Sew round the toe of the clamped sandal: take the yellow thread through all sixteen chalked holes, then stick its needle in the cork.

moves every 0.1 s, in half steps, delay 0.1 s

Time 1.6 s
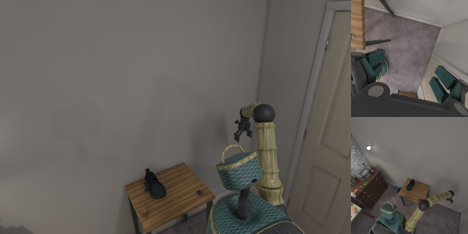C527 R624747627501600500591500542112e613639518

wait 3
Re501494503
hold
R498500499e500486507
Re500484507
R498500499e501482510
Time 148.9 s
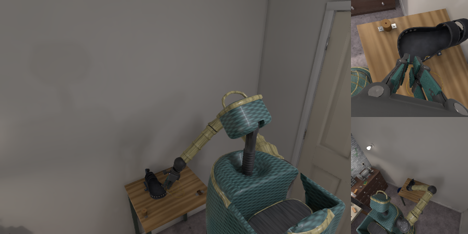C527 R470795554455589504508499600012e585665577

hold
hold
hold
hold
hold
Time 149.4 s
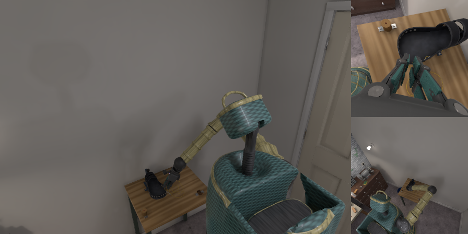C527 R470795554455589504508499600012e585665577

hold
hold
hold
hold
hold
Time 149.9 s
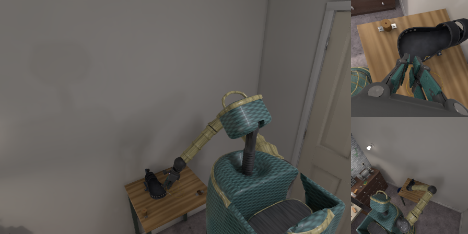C527 R470795554455589504508499600012e585665577

hold
hold
hold
hold
hold
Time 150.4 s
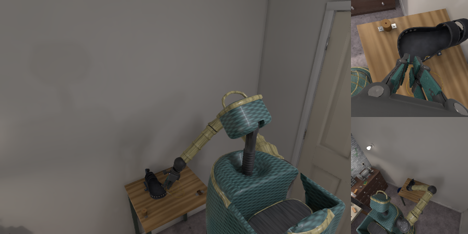C527 R470795554455589504508499600012e585665577

hold
hold
hold
hold
hold
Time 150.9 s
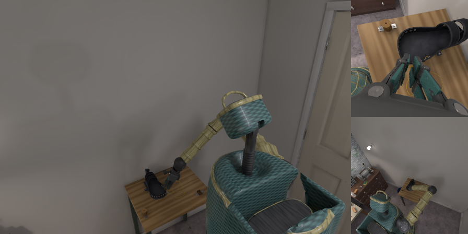C527 R470795554455589504508499600012e585665577

hold
hold
hold
hold
hold
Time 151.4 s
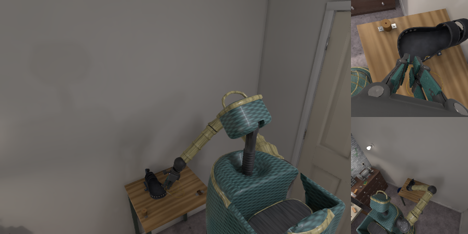C527 R470795554455589504508499600012e585665577

hold
hold
hold
hold
hold
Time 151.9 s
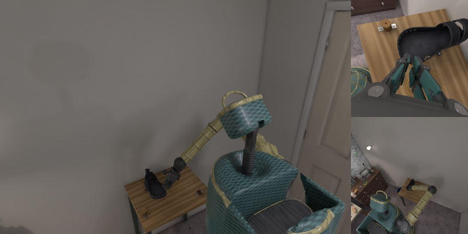C527 R470795554455589504508499600012e585665577

hold
hold
hold
hold
hold
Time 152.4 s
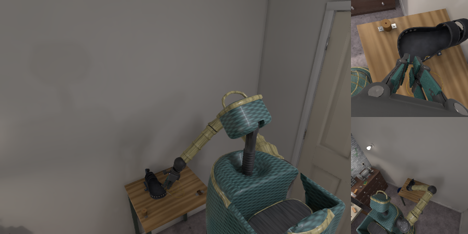C527 R470795554455589504508499600012e585665577

hold
hold
hold
hold
hold
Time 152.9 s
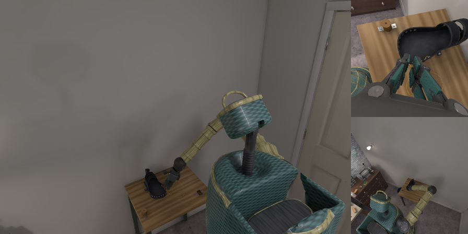C527 R470795554455589504508499600012e585665577

hold
hold
hold
hold
hold
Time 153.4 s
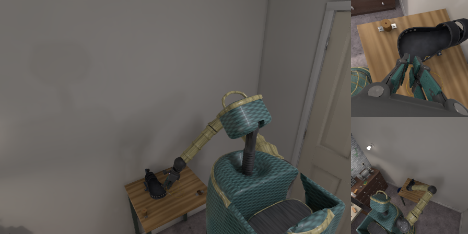C527 R470795554455589504508499600012e585665577

hold
hold
hold
hold
hold
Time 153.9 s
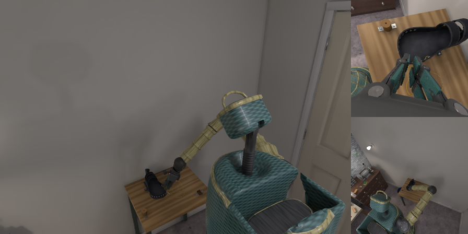C527 R470795554455589504508499600012e585665577

hold
hold
hold
hold
hold
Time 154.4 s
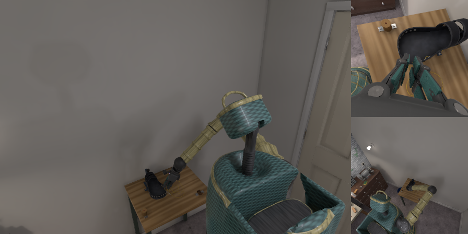C527 R470795554455589504508499600012e585665577

hold
hold
hold
hold
hold
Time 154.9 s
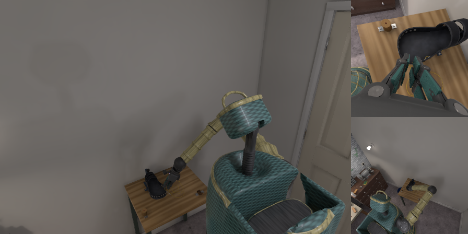C527 R470795554455589504508499600012e585665577

hold
hold
hold
hold
hold
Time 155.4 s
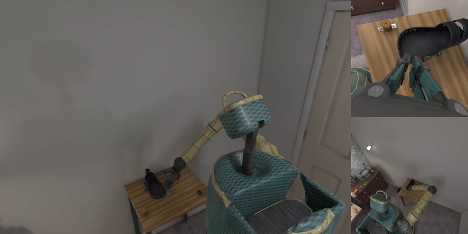C527 R470795554455589504508499600012e585665577

hold
hold
hold
hold
hold
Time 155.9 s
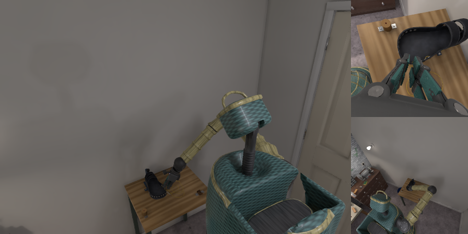C527 R470795554455589504508499600012e585665577

R507504500
R519508500498500499500
R533516499498500496500
R546522497500498493500
R554530495501498491500
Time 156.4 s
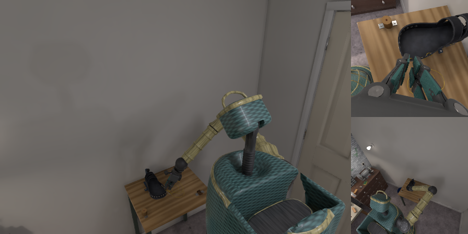C527 R476798554456590503508500600012e588666578

R551534496500498493500
R530538497499498495500
R507542500
R490542501499500497500
R483540501
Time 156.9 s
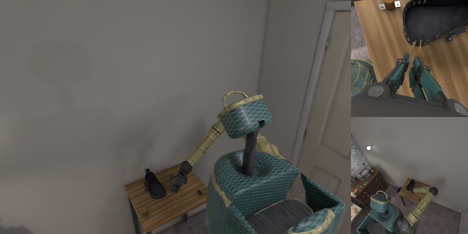C527 R484808553461592502506500600012e588671579

R482532499
R484524500
R488514500
R492506502
R496502500
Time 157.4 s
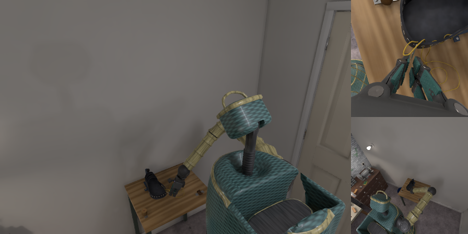C527 R480815553461592502507500600012e583676578

hold
R501500498500500500488
hold
hold
hold
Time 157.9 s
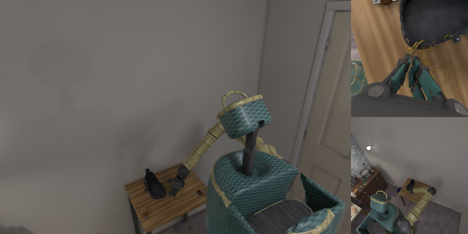C527 R480815553461592502506500600001e583676578

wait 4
R500498500
R498496499
R498494499
R498492499
R497490501
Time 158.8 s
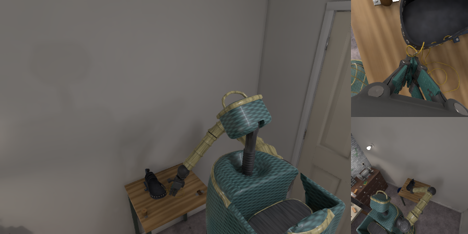C527 R479814553461592502506500600001e583675578

R497488501
R498488499
R498488499
R500492500
R500496500
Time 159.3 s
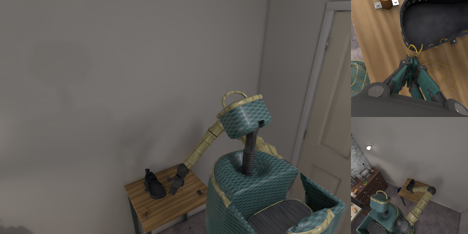C527 R479811553461592502506500600001e583673578

hold
hold
R500494500500502493500
R503488499500504484500e464462485
R504476498499508471500e450454479
R506470494496510460500e443454475
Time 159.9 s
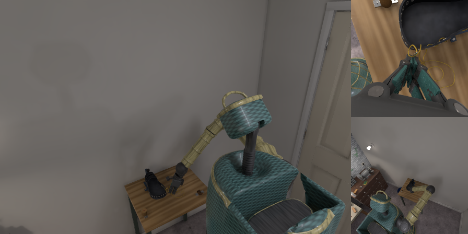C527 R480807553475597503511500599001e577667575

R503464490492520455500e439460473
R500466484491530457500e443478475
R496472479492542467500e454486479
R495484478494550480500e463496484
R492492479496554488500e472498488
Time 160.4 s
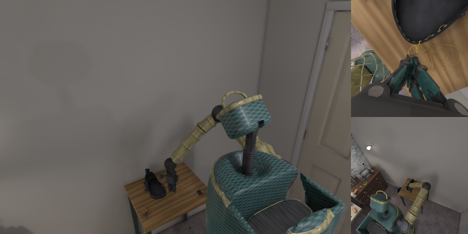C527 R480801549503600499540500592001e564661570

R489496479498554496500e478494489
R487498483500556500500e481490489
R484498483500556500500e479488488
R482500484500556500500e478490487
R481500489502554501500e478488487
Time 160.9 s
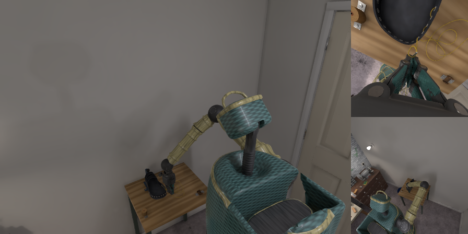C527 R476800545503600496580500560001e558658566

R480500490502554501500
R478498494499556502500
R477498495499556502500e479488485
R476500497502556501500e475490483
R477500500502556501500e474490482
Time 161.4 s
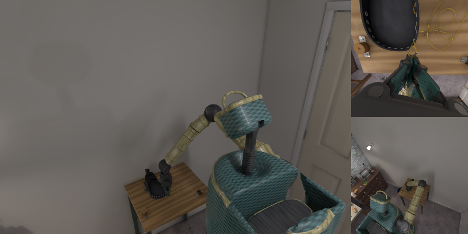C527 R470800543500600496599500512001e551655562

R475500503500556500500e472490481
R475498506500554500500e474490482
R477500507501556498500e475488480
R479500511502556501500e475490480
R478500513502556501500e476492481
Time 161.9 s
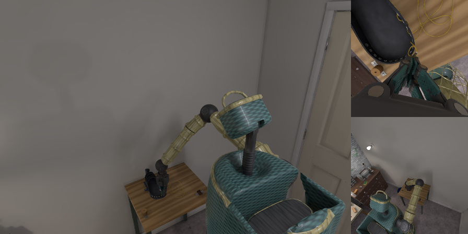C527 R464800545499600497592500461001e544653557

R478498517500554500500e476492481
R478498521502554501500e476492481
R476502528504554500500e471490475
R478506529508554498500e461490467
R487516522512548488500e452504464
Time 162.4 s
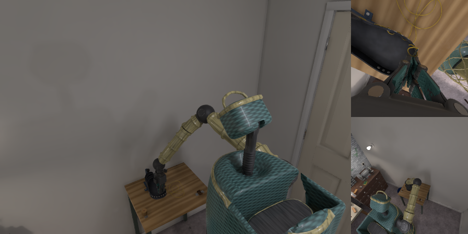C527 R458802551500600500557500418001e537651551

R492524516514540481500e447520463
R495526511512528479500e448530466
R499520506509514485500
R501512503505504491500
R502504501502500497500
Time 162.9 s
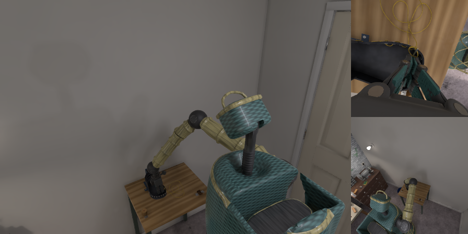C527 R457807553514599507542500409001e527657544

R500500500501500498500
hold
hold
hold
hold
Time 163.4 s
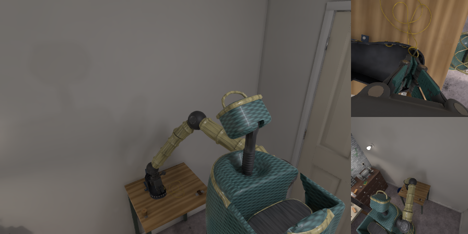C527 R457807553515599507542500409001e526657543

hold
Re518512520
Re534528540
R502500501e542536547
Re542544547
